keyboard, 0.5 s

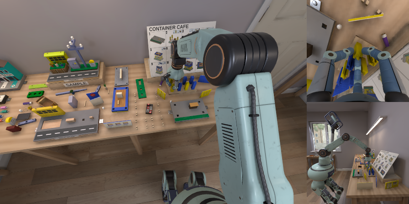R 121 615 514, 0 100 0, -13 0 99, 23, tips 0 -19 147, 17 10 147, -17 9 147. Base. Camera 1448, 0 84 54, 100 0 0

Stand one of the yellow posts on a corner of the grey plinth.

> x20 thumb 0 7 -2 index -8 -4 -3 middle 8 -4 -3
